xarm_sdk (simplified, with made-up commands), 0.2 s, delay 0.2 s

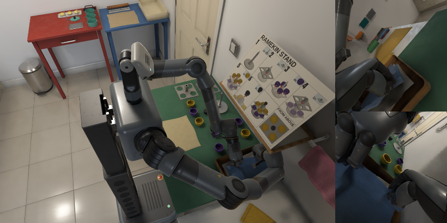R 641 -201 55, 25 -6 -97, 12 99 -3, 0, tips 19 47 120, 25 60 125, 6 56 124, -13 51 121. L 493 -183 50, 13 -8 -99, 12 99 -6, 0, tips 15 -48 119, 24 -52 124, 6 -53 123, -13 -49 121. Base. Camera 5 -607 1148, 18 62 -77, 95 -30 -1
right.set_servo_cartesian([640.6, -200.8, 54.9, -178.3, 14.9, 173.4])
right.set_gripper_position(0)
right.move_thumb(18.6, 47.1, 120.2)
right.move_index(24.6, 59.8, 124.9)
right.move_middle(5.6, 55.6, 124.3)
right.move_ring(-12.9, 51.2, 121.4)
left.set_servo_cartesian([492.6, -182.9, 49.7, -176.3, 7.9, 173.3])
left.set_gripper_position(0)
left.move_thumb(15.4, -48.4, 119.2)
left.move_index(24.0, -52.4, 124.1)
left.move_middle(5.6, -52.6, 123.0)
left.move_ring(-12.7, -49.0, 121.3)
base.move(0.0, 0.0, 0.0)

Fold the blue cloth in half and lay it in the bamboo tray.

right.set_servo_cartesian([639.0, -195.6, 55.1, -178.3, 14.9, 173.4])
right.move_thumb(20.7, 66.2, 110.5)
right.move_index(22.6, 40.7, 116.9)
right.move_middle(5.6, 47.8, 120.7)
right.move_ring(-13.0, 51.2, 121.4)
left.set_servo_cartesian([491.3, -177.2, 49.3, -176.3, 7.9, 173.3])
left.move_thumb(20.4, -65.5, 110.1)
left.move_index(23.0, -36.3, 116.5)
left.move_middle(5.6, -46.9, 120.3)
left.move_ring(-12.9, -49.4, 121.3)
